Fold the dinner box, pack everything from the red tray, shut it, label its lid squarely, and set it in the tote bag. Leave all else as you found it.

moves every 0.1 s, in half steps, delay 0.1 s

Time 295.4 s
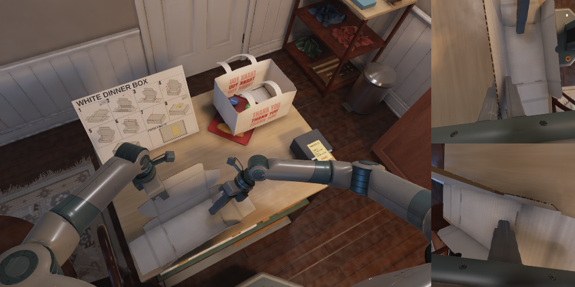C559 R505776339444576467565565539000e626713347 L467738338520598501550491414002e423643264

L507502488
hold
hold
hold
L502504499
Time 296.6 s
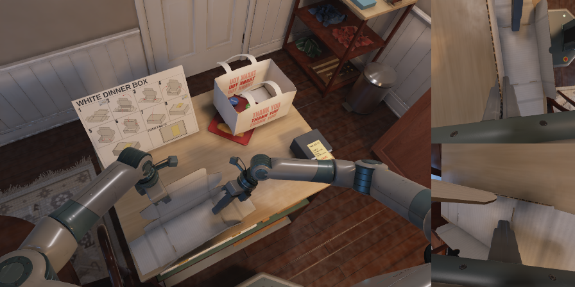C559 R513774341447579469568562540000e636710350 L468737338520598500550490414002e423643263

R643476483507498488500
R629474450507498488500
R597482410506500487500e574490487
R559500388505500489500 Le504498509
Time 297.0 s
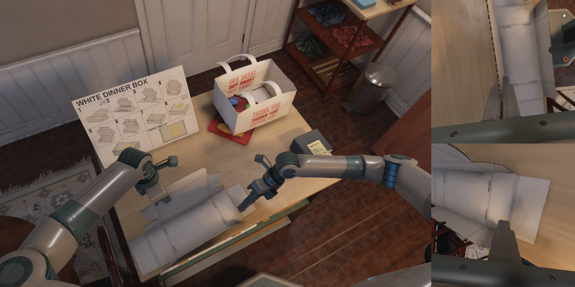C559 R539770336453584473572554543000e655706349 L468737338520598501550490414002e423643263

R497528402503500490500
R450542441
R439532496501500496500
R455510538
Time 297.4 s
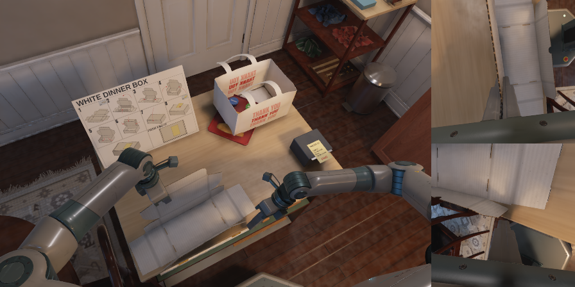C559 R536774323457586474575551543000e649712345 L468737337520598501550490414002e423642264

R467490562
R466482563
R451480551
R438482537
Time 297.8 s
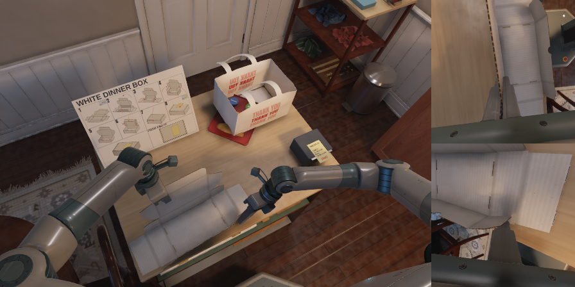C559 R530774333457587475575550544000e642710349 L468737338520598500550490414002e423642264

R429486516
R426490497
R431496473
R441500457
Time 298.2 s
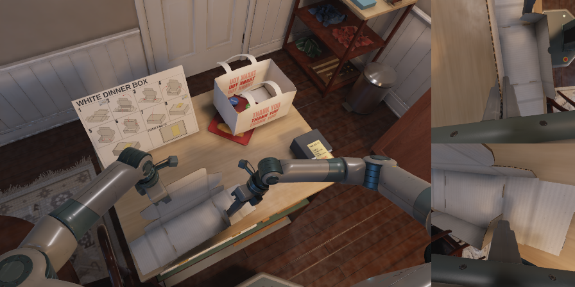C559 R516772335457587474575550544000e630710350 L468737338520598500550490414002e423642264

R458504449
R474506450
R487506457
R494504467
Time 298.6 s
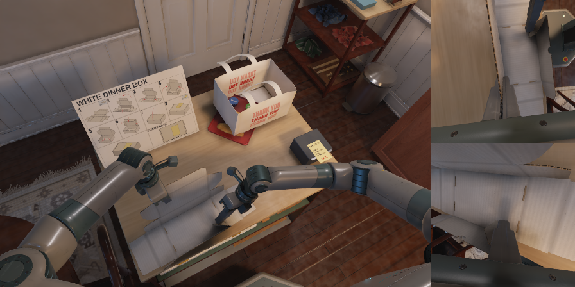C559 R510773327457587475575550544000e624713347 L468737338520598500550490414002e423642264

R499500481
R503498495
R510494525e506484516
R519492553
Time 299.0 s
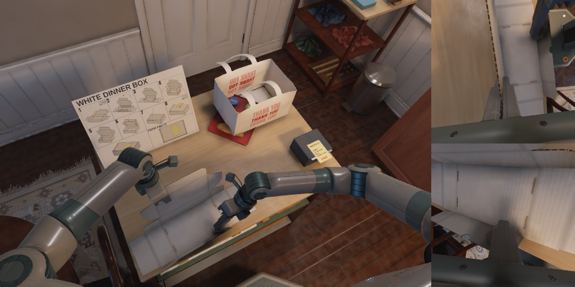C559 R510773325457587475575550544000e624714346 L468737338520598500550490414002e423642264

R536490566
R553492558
R564498540
R564500530
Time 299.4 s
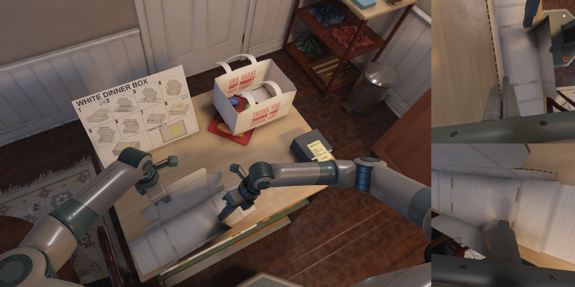C559 R517772335457587475575550544000e631710350 L468737338520598500550490414002e423642264

R558504555496500507500
R547500593493500512500
R526488627493500512500
R502472637
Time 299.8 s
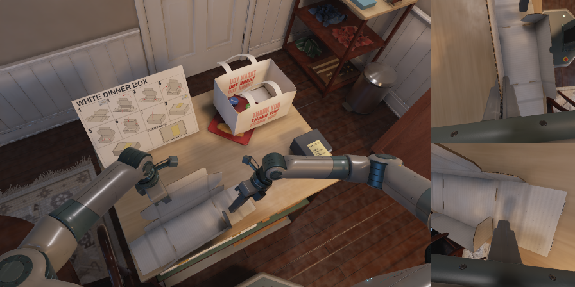C559 R525772345454584473573554542000e641706353 L468737338520598501550490414002e423642264

R466472634
R439486618
R419516561
R420540503e406508493
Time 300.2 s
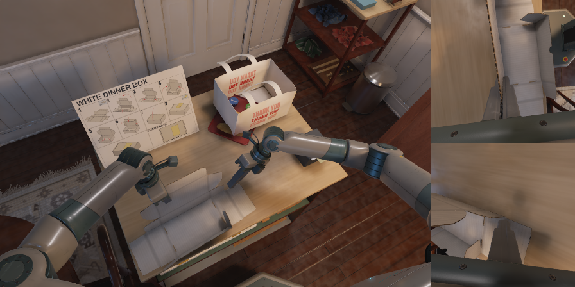C559 R517770369452583471571556542000e629702358 L468737338520598500550490414002e423642264

R458538458
R499520442506504502500
R527502437513508506500
R528494433518514509500
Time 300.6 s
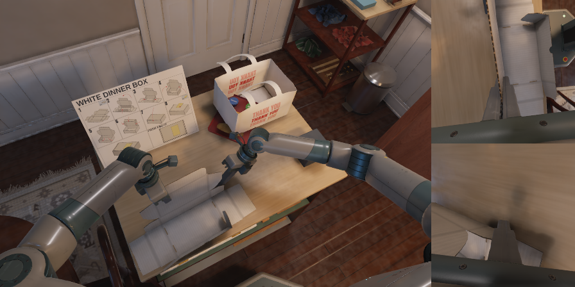C559 R513774362451583473572556542000e628705355 L468737338520598500550490414002e423641264

R515494427522516512500
R497494425521516514500
R475494431521516514500
R458494441521516514500
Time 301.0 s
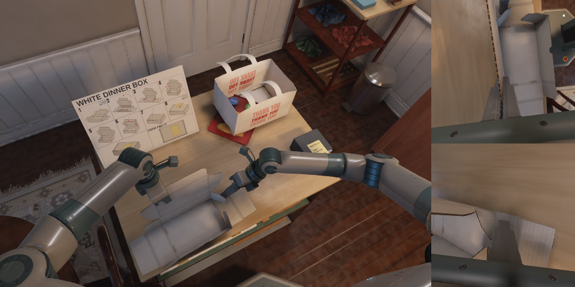C559 R514774349443582490572555542000e637711348 L468737337520598500550490414002e423642264

R442496455514512510500
R436498470
R437500489
R446502500
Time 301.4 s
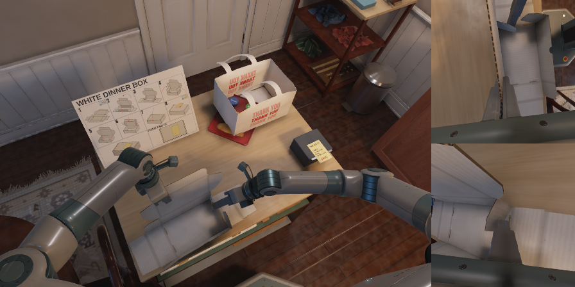C559 R504773344439579498572556542000e630717342 L468737338520598500550490414002e423642264

R459502508
R473500509
R486498507502500501500
R499498502
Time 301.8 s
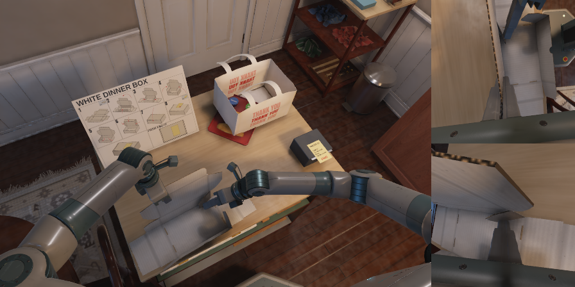C559 R498774345439580497572556542000e624717342 L468737338520598500550490414002e423642264

R527496493
R557496486500500500500
R576496495498498499500e569488512
R579496513495496497500
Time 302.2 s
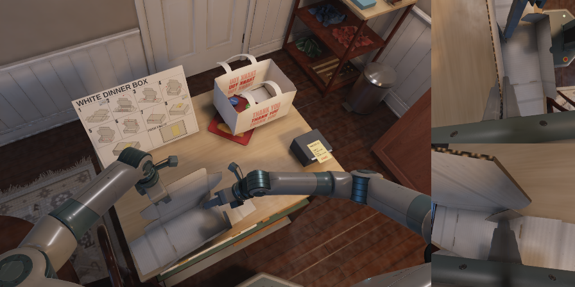C559 R503773344439580498572556542000e631717342 L468737338520598500550490414002e423642264

R568498531489492493500
R561498543482490489500 L501506498
R580492550477490486500
R604484551470498482500
